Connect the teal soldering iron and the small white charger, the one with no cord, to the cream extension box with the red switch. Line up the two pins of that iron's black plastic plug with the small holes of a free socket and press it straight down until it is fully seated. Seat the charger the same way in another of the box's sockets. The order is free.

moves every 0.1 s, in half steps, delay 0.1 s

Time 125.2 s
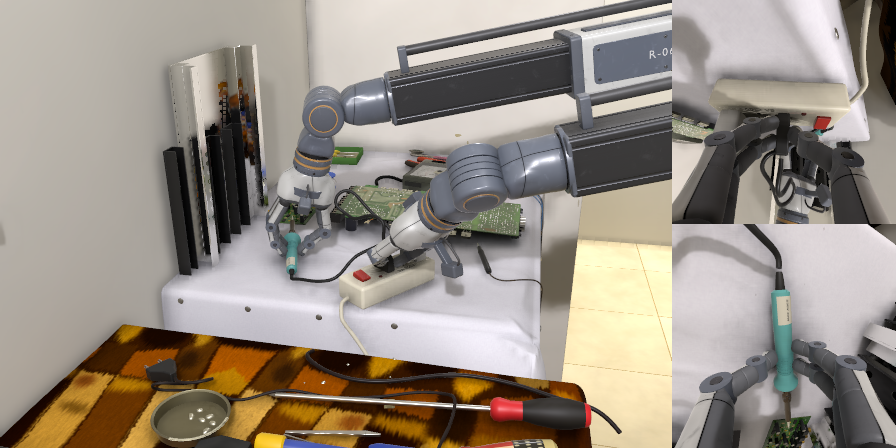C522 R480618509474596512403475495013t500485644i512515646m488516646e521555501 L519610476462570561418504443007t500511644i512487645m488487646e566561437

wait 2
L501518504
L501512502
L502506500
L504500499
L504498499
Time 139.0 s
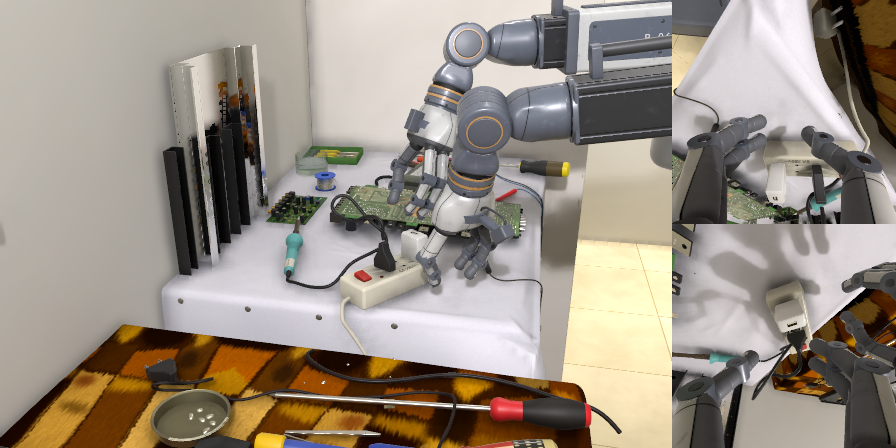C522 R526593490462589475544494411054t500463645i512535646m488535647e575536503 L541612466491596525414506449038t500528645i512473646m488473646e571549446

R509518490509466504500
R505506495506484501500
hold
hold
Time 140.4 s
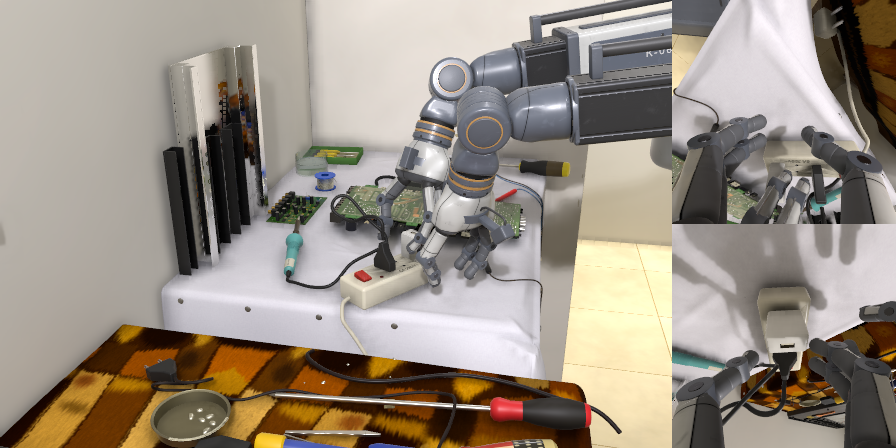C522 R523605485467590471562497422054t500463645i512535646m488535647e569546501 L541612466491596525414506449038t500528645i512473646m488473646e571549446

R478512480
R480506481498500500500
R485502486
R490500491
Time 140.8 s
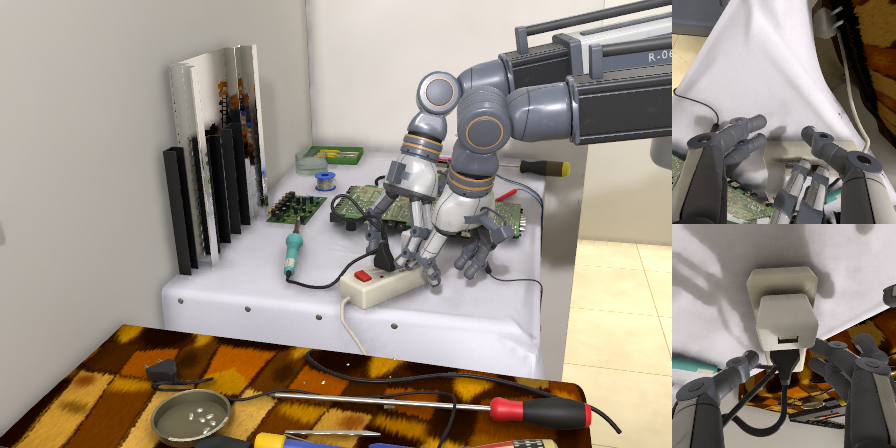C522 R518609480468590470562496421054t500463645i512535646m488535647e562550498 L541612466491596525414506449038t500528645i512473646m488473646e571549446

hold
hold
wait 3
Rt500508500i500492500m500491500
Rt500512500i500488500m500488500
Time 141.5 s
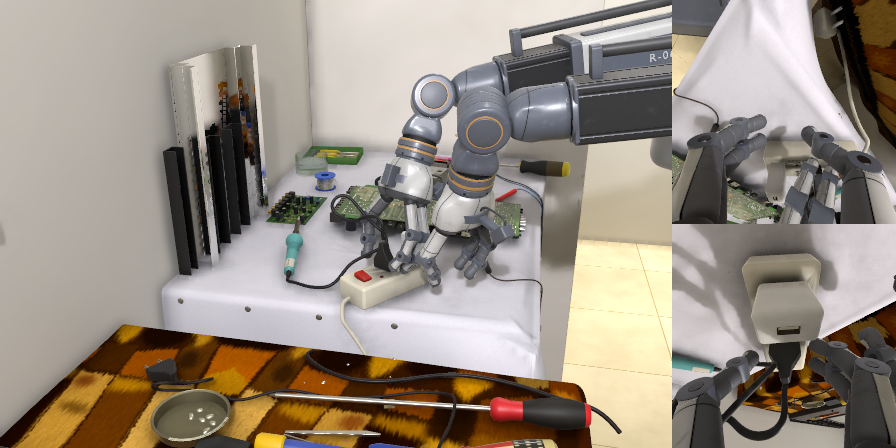C522 R517609480468590470562496421054t500463645i512535646m488535647e562550497 L541612466491596525414506449038t500528645i512473646m488473646e571549446

Rt500512500i500488500m500487500
Rt500512500i500488500m500489500
Rt500505499i500497500m500496499
Rt500517494i500486496m500487496
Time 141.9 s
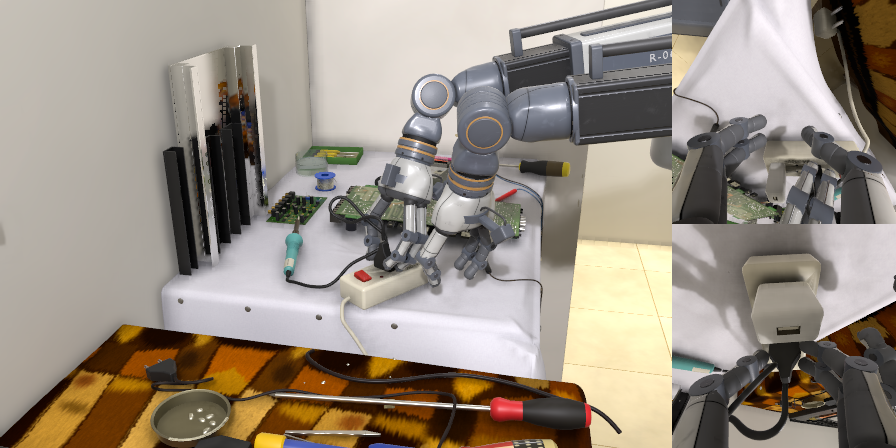C522 R517609480468590470562496421029t500476646i512525647m488521647e562550497 L541612466491596525414506449038t500528645i512473646m488473646e571549446

Rt500530485i500474490m500477490
Rt500536480i500469487m500473488
Rt500534481
R502496499500500500500t500533482m500481491
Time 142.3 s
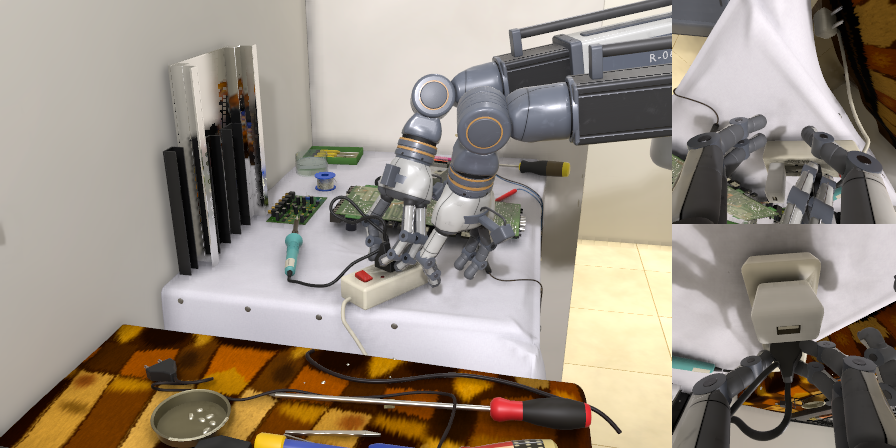C522 R517609480468590470561496421021t500480644i512525647m488512644e562550497 L541612466491596525414506449038t500528645i512473646m488473646e571549446

Rt500532483
Rt500531484i500470488m500483492
hold
Rt500530485m500484493
R502496500
R502494500i500471489m500485493
R502490499t500529485
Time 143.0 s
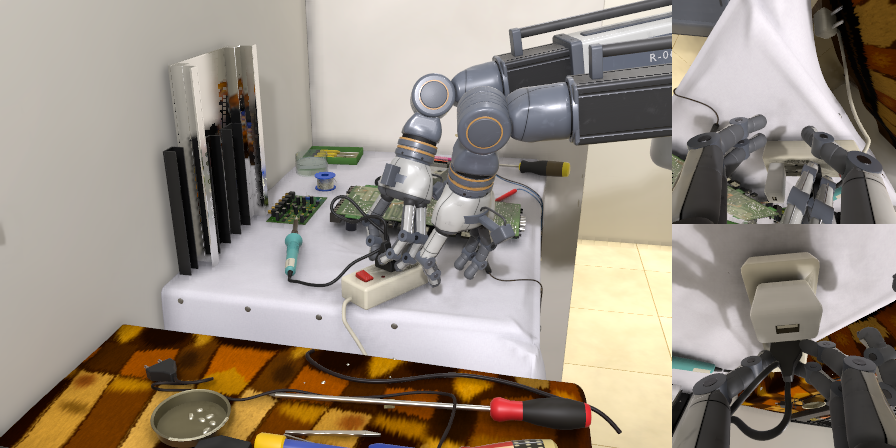C522 R517609480468590470561496421020t500480644i512525647m488511644e562550497 L541612466491596525414506449038t500528645i512473646m488473646e571549446

R502484499501500502500
R502480499t500529486i500472489m500486493
R502476500501500502500
R502474500t500527486m500490495
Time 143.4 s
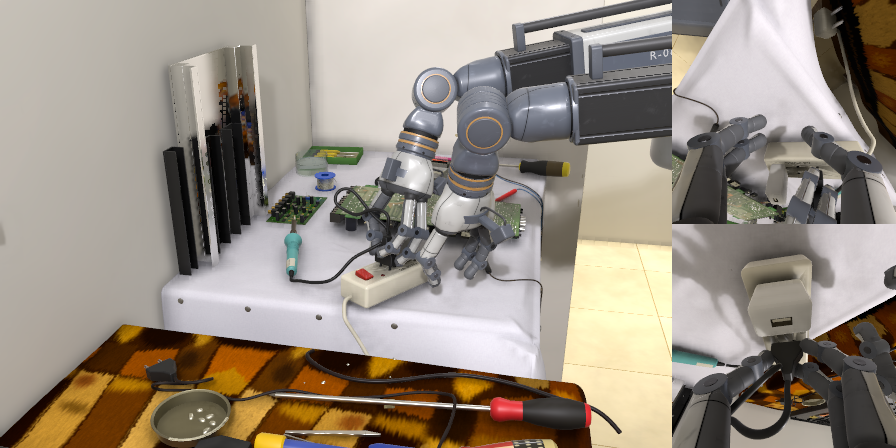C522 R517606480467590471561497421017t500482644i512526647m488506642e563547497 L541612466491596525414506449038t500528645i512473646m488473646e571549446

R506476501t500526488i500471490
R509480504t500525488i500472490m500493497
R514486510t500524488
R521492515t500524489i500472491m500494498
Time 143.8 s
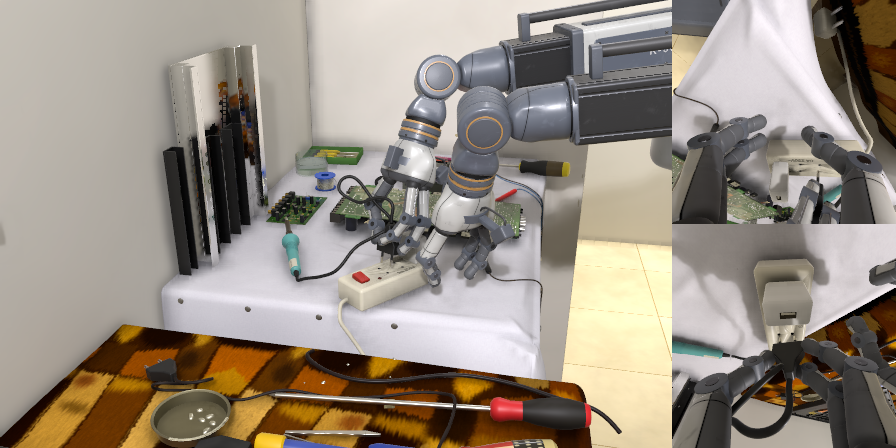C522 R518602480466590471561497421016t500482644i512527647m488506642e563544497 L541612466491596525414506449038t500528645i512473646m488473646e571549446

R525496518t500523489i500473491
R523500516t500518493i500477493m500498499
R516500510t500515494i500479494m500499500
R509500504m500500501
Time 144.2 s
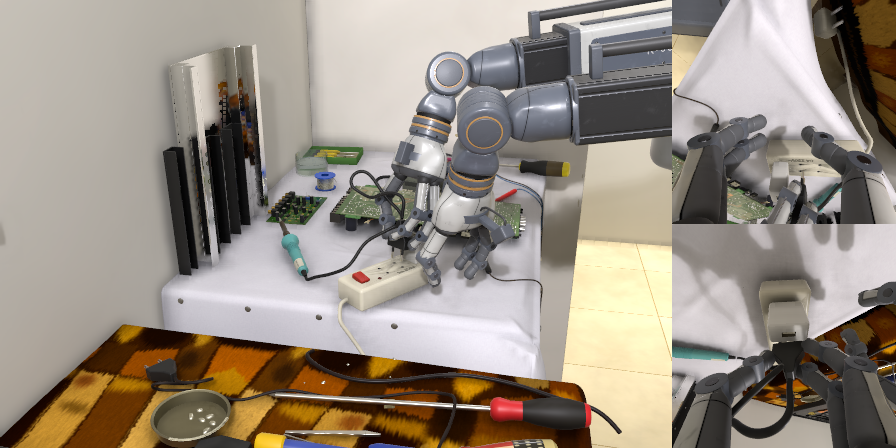C522 R522602484466590471561497421017t500482644i512527648m488506642e568544500 L541612466491596525414506449038t500528645i512473646m488473646e571549446

R504498501t500514494i500480494
Rt500514495
Rm500500499
Rt500513495i500481495
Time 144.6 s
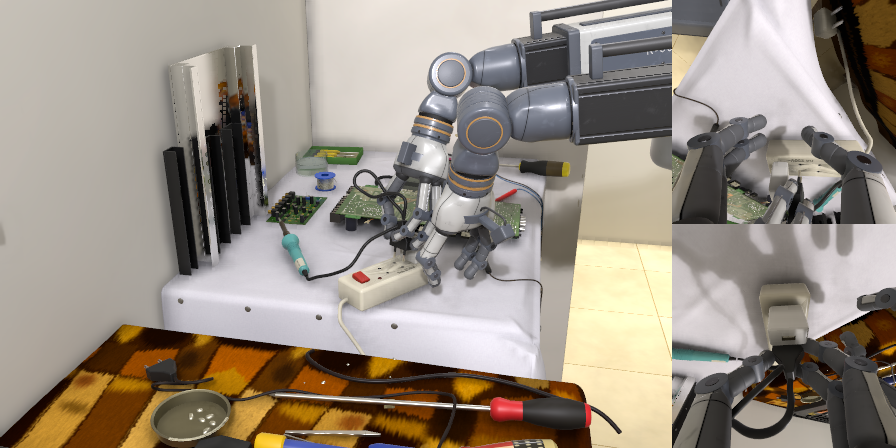C522 R523603484466590471561497421018t500482645i512527648m488507643e569544500 L541612466491596525414506449038t500528645i512473646m488473646e571549446

Rt500513495
hold
Rm500500501
R500498498505502497500
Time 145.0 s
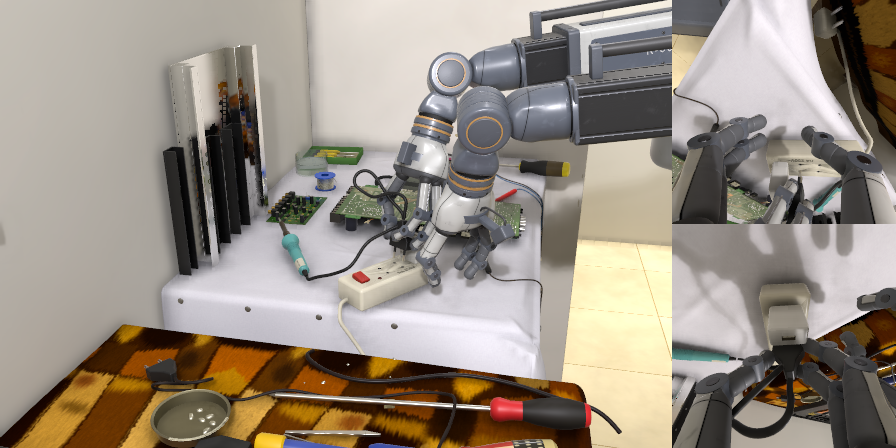C522 R523603484466590471561497421018t500482645i512527648m488507643e569544500 L541612466491596525414506449038t500528645i512473646m488473646e571549446

R499500496510504494500
R497500495512508491500
R495502495515512487500t500512496i500482495m500501500
R497502495515510487500t500511496
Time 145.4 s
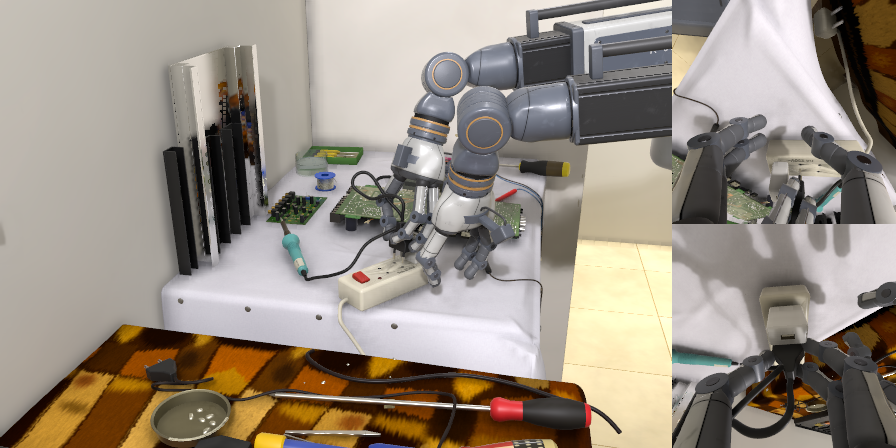C522 R522603483472594481556500417018t500482645i512527648m488507643e565543495 L541612466491596525414506449038t500528645i512473646m488473646e571549446

R497500495512508491500
R499498496508506494500
Ri500483496m500502501
hold
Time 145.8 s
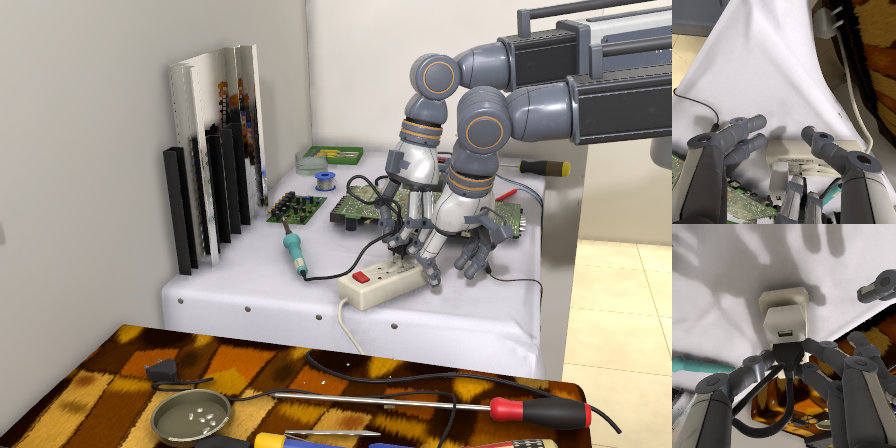C522 R521604483476596488553502415018t500482645i512527648m488508643e562542491 L541612466491596525414506449038t500528645i512473646m488473646e571549446

hold
Rt500510496
Rt500510497
hold
hold
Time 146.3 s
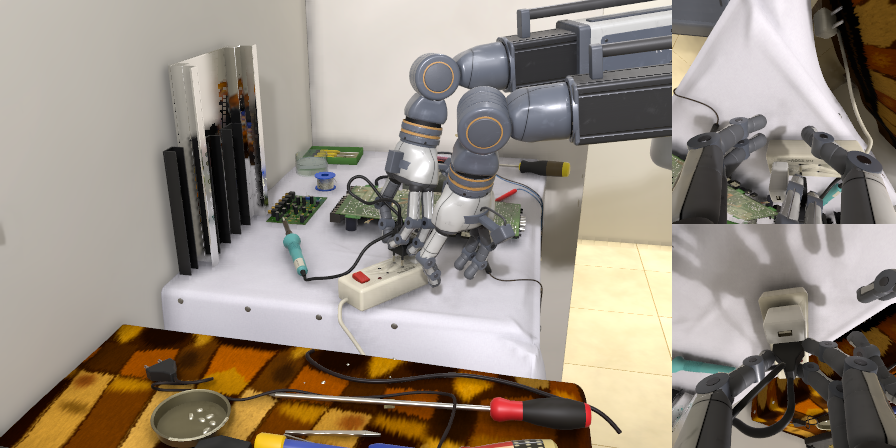C522 R521604483476596488553502415019t500482645i512528648m488508644e561542491 L541612466491596525414506449038t500528645i512473646m488473646e571549446

R502498500497500497500t500509497i500483496
R501502502493500496500i500484496m500502501
R500504502495500497500t500508497m500503501
R502504500t500507497i500485496
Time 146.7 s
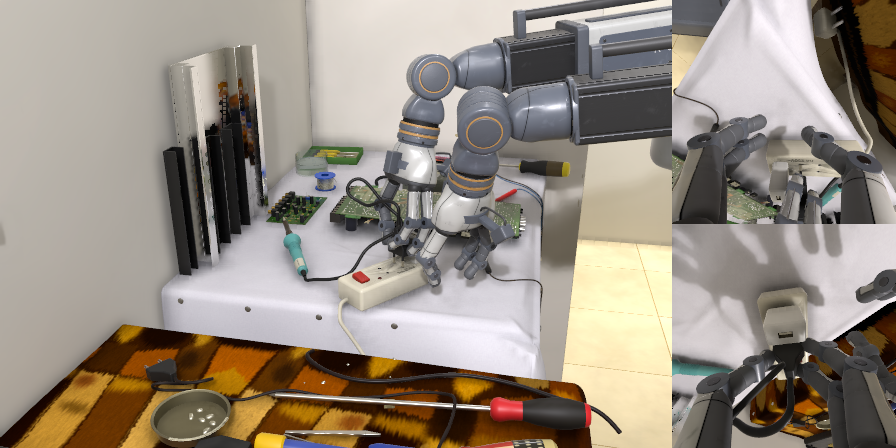C522 R521605483478596484553498415019t500482645i512528648m488508644e560543493 L541612466491596525414506449038t500528645i512473646m488473646e571549446

R502506499t500507498m500503501
R502506499
hold
hold
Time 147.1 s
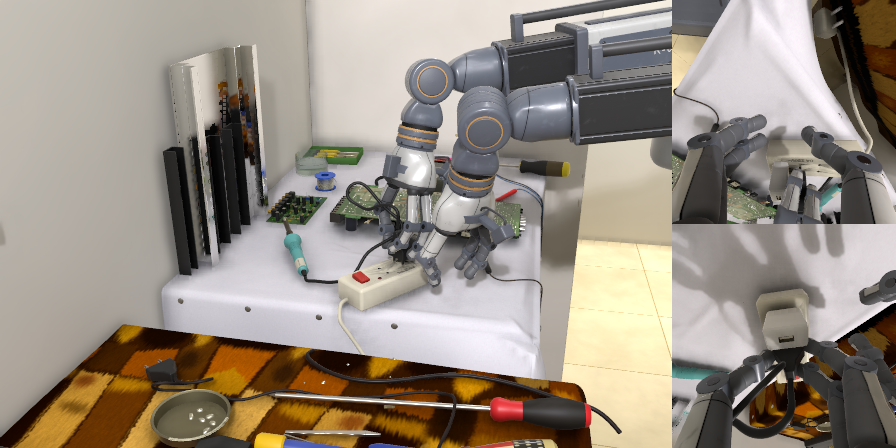C522 R521606483479596484553498415019t500481645i512528648m488509644e560544493 L541612466491596525414506449038t500528645i512473646m488473646e571549446

R502504500t500509496i500484496m500501500
R502508500t500510496i500483496
R502510500
R500512500t500512496i500481495m500499500
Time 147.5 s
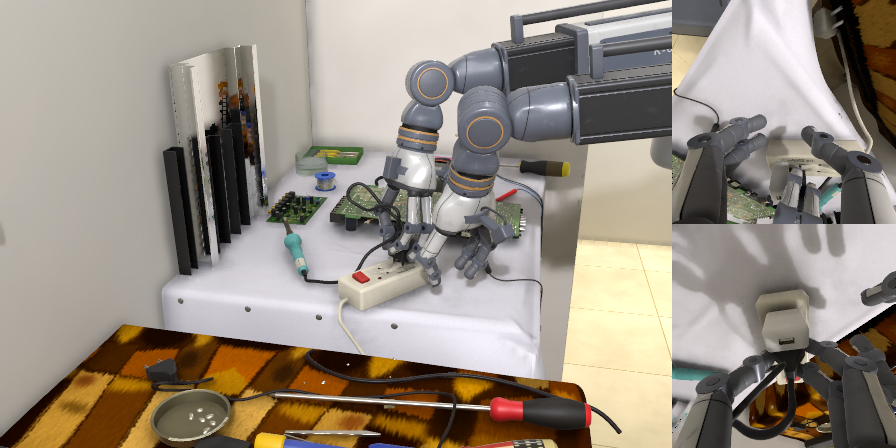C522 R521607483478596484553498415019t500482645i512528648m488508643e560545493 L541612466491596525414506449038t500528645i512473646m488473646e571549446

R500512498t500514495i500480494m500498499
R502510499i500479494
R502510500
R502512500
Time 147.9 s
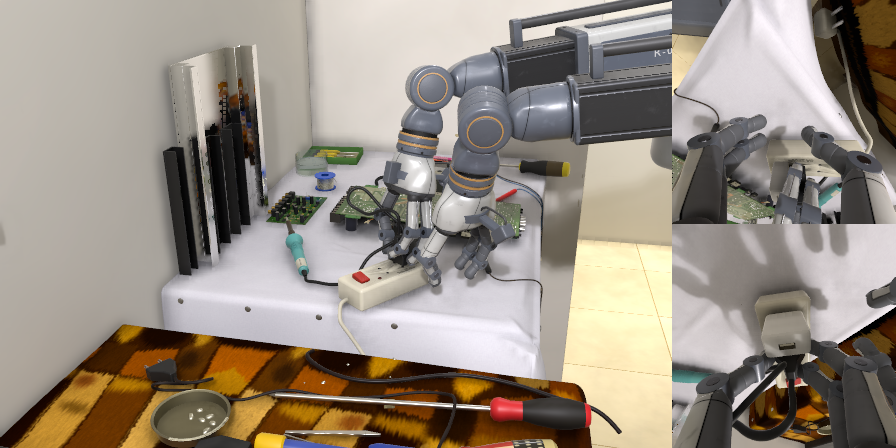C522 R521609483478596484553498415018t500482645i512528648m488508643e560546493 L541612466491596525414506449038t500528645i512473646m488473646e571549446

hold
Rm500498500
Rt500515494
hold
hold
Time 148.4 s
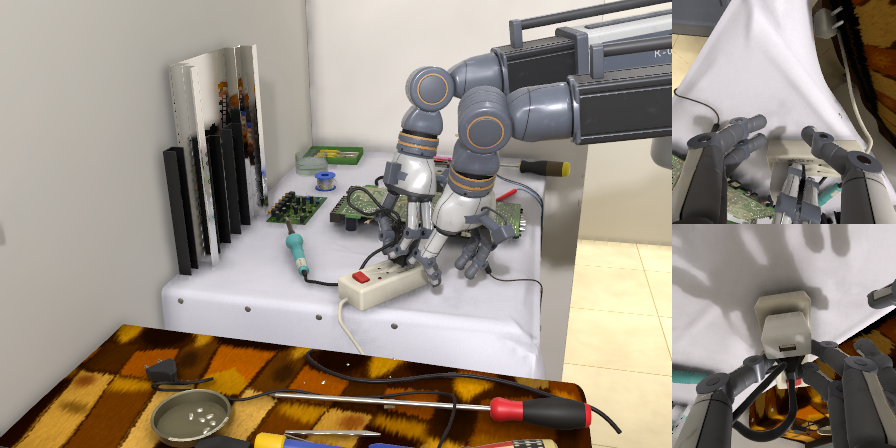C522 R521609483478596484553498415018t500482644i512528648m488508643e560546493 L541612466491596525414506449038t500528645i512473646m488473646e571549446

R500512498
R500516498
R500518498
R500520498i500477494m500497499
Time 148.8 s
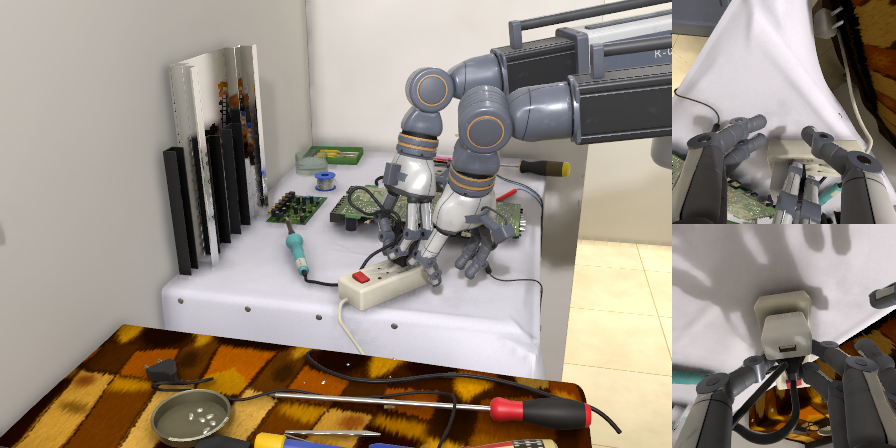C522 R521610483478596484553498415018t500483644i512528648m488508644e560547493 L541612466491596525414506449038t500528645i512473646m488473646e571549446

R500518498t500515494m500496498 L500498500
Rt500516494i500476494m500495498
R500520498t500517493
Ri500475493
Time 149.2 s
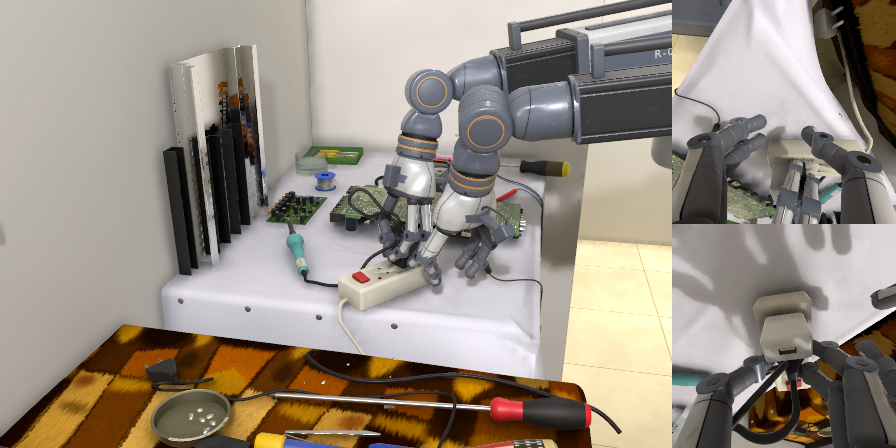C522 R521610483479596484553498415017t500483644i512528647m488508643e559547493 L541612466491596525414506449038t500528645i512473646m488473646e571549446

hold
Rm500495498
hold
Rt500518492
R500518498
R500512498
R500506498t500519492i500474493m500494497
R502500499
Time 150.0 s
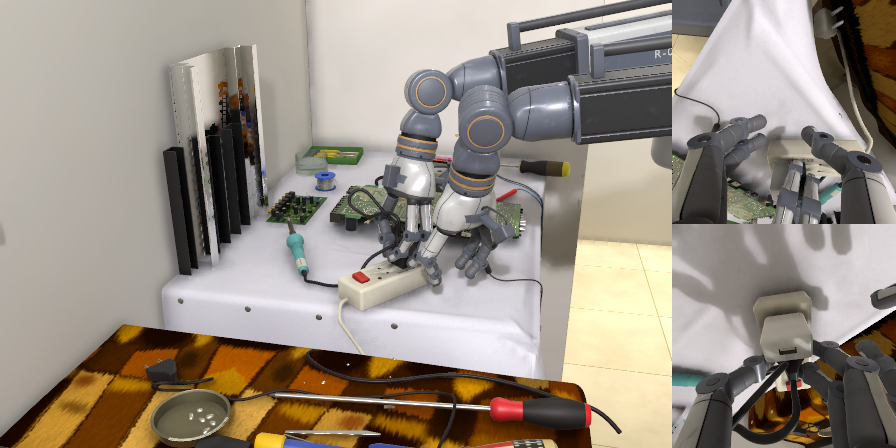C522 R521610483479596484553497415017t500483644i512528647m488508643e559547493 L541612466491596525414506449038t500528645i512473646m488473646e571549446

R502496500
R502494500
R502492499t500516493i500476493m500496498
R502492499t500512496i500479495m500499500
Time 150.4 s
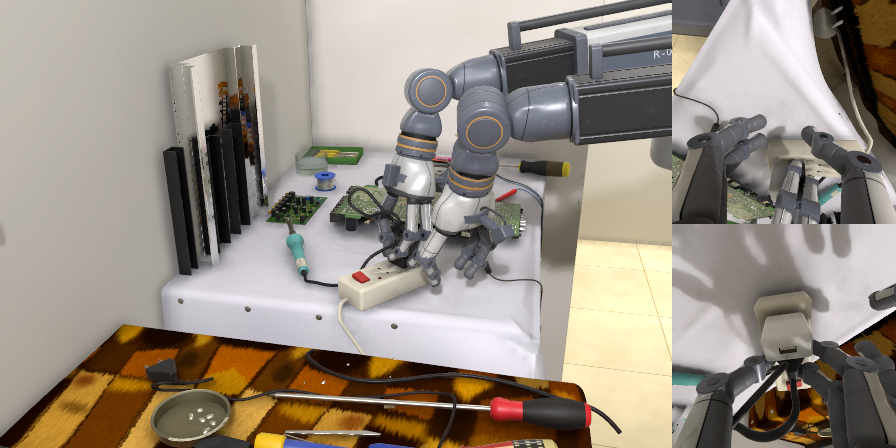C522 R521610483479596485553498415017t500483644i512528648m488508643e560547493 L541612466491596525414506449038t500528645i512473646m488473646e571548446

hold
Rt500514495i500478494m500497499
Rt500515494i500477494
Rt500514494i500478494m500498499
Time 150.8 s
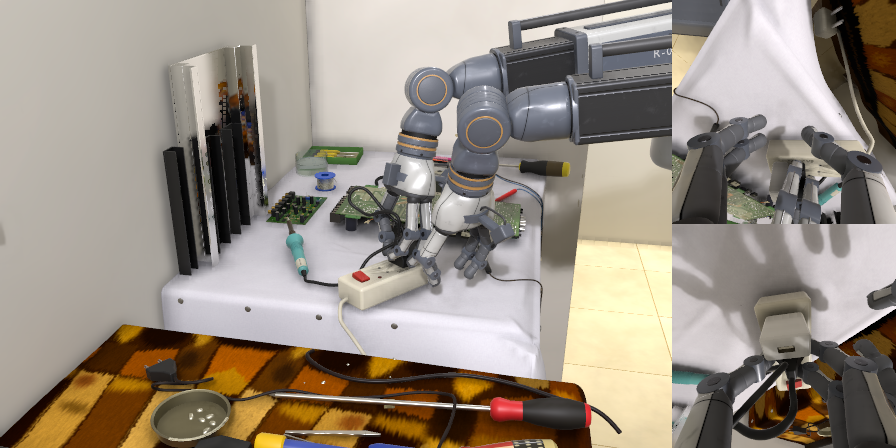C522 R521609483479596485553498415018t500483645i512528648m488508644e560546493 L541612466491596525414506449038t500528645i512473646m488473646e571548446

Rt500512495i500480494m500499499
Rt500511496i500481495m500501500
Rt500510496
Ri500482495
Rt500509497m500501500
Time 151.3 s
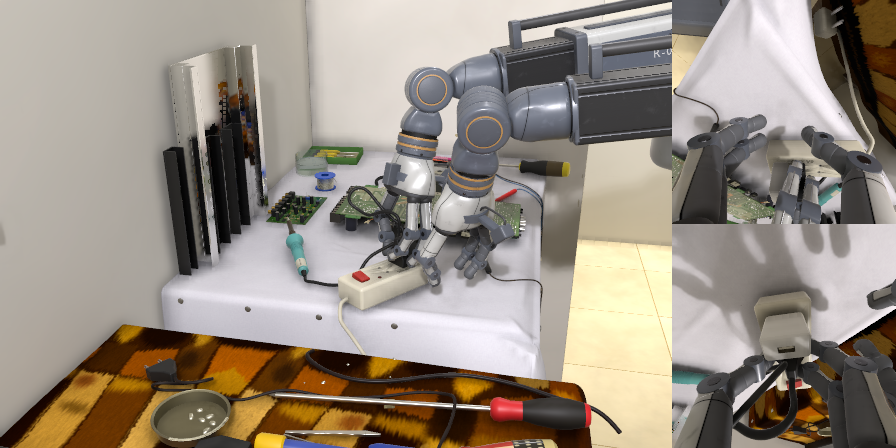C522 R521609483479596485553498415018t500482645i512528648m488508644e560546493 L541612466491596525414506449038t500528645i512473646m488473646e571548446

hold
R502500500
R502504500t500509497i500483496
Rt500502499i500489497m500508502
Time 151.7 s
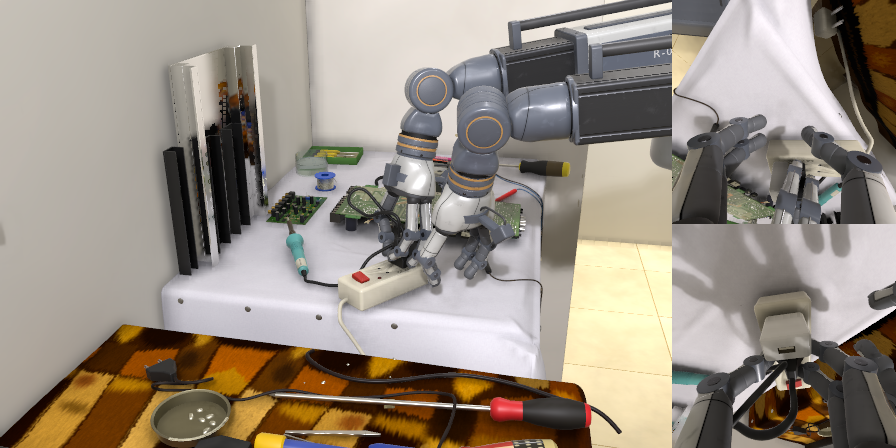C522 R521609483479596484553498415019t500482645i512528648m488509644e560547493 L541612466491596525414506449038t500528645i512473646m488473646e571548446

Rt500489501i500500499m500519503
Rt500481501i500508499m500527503
Rt500481500i500509498m500524501
Rt500488500i500510499m500514500
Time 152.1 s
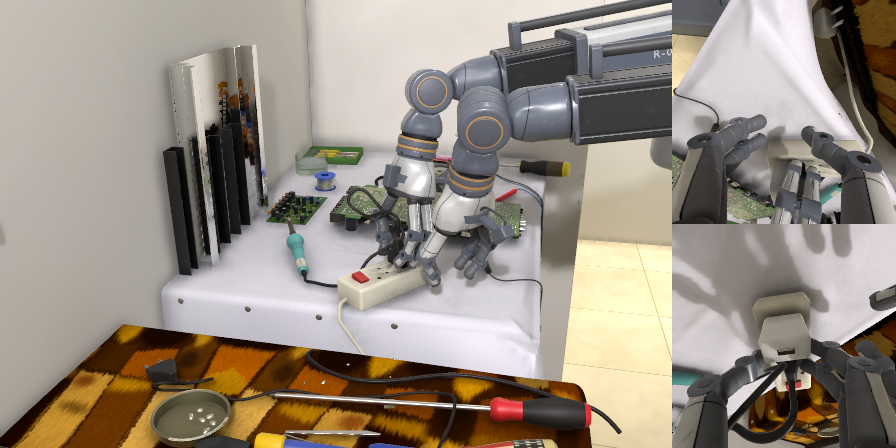C522 R521610483479596484553498415049t500466646i512533647m488532647e560547493 L541612466491596525414506449038t500528645i512473646m488473646e571549446

Rt500496500m500505500
Rt500499500i500501500
hold
hold
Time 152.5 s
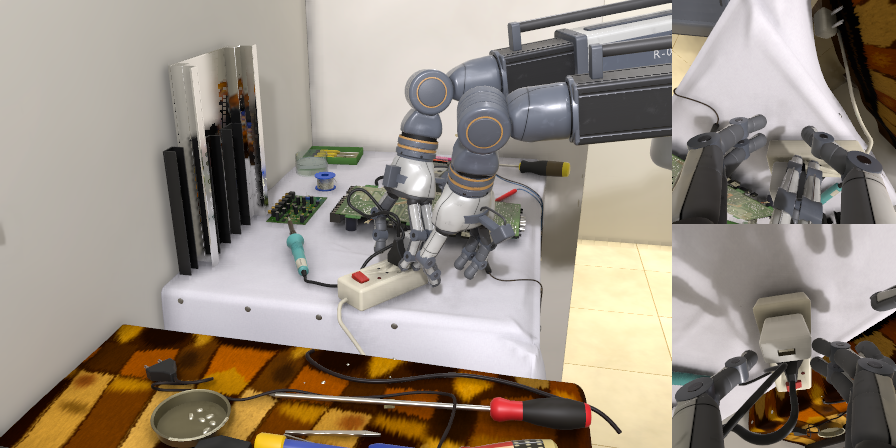C522 R521610483479596484553498415058t500462646i512538646m488537647e560547493 L541612466491596525414506449038t500528645i512473646m488473646e571549446

hold
R512496503
R523492507
R535484516
